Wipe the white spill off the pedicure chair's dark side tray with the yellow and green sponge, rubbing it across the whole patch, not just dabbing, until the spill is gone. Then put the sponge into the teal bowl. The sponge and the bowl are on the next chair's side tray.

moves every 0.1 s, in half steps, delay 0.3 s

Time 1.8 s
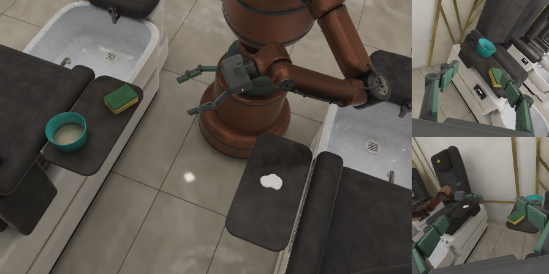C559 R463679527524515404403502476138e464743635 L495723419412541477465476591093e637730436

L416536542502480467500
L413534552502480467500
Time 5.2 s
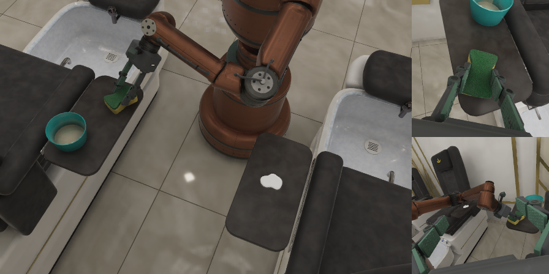C559 R463679527524515404403502476138e464743635 L442755442451576457434500575044e547715423

L517470489
L534448478500498500500
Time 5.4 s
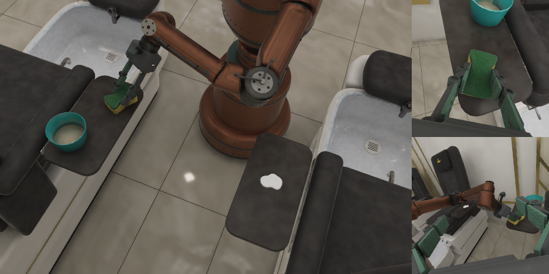C559 R463679527524515404403502476138e464743635 L442755442451576457434500575044e547715423

L549436472500496500500
L572432459502494499500
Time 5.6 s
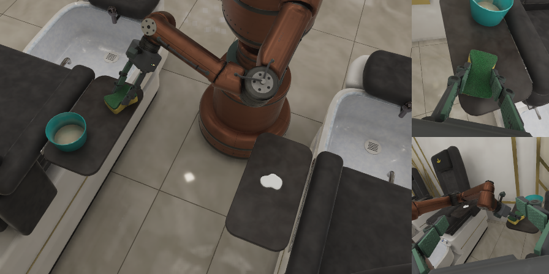C559 R463679527524515404403503476138e464743635 L443754442451576457434500575044e547715423

L589440448502492499500
L604452437500490500500
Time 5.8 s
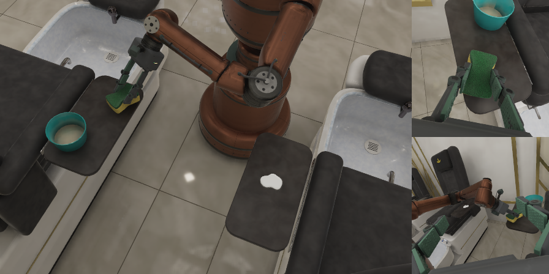C559 R463679527524515404403503476138e464743635 L446749440451576457434500575044e549713421

L612466434500488500500
L615482433499488498500
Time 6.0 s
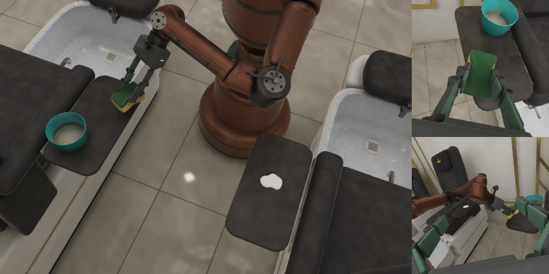C559 R463679527524515404403503476138e464743635 L452743436452576456432500574044e554709418

L617492432499486498500
L616498430499486498500
